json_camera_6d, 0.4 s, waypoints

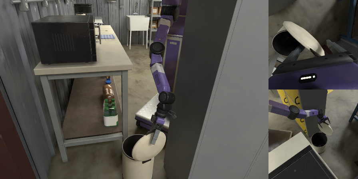R 110 294 1032, -31 94 17, -1 18 -98, 110. Camera 1306, 2 -88 -48
{"arm": {"position": [0.110, 0.294, 1.032], "rotation": [0.951, 0.306, 0.045, -0.011, 0.177, -0.984], "gripper": 0.110}}

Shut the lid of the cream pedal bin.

{"arm": {"position": [0.116, 0.300, 1.040], "rotation": [0.951, 0.307, 0.046, -0.009, 0.175, -0.985], "gripper": 0.110}}
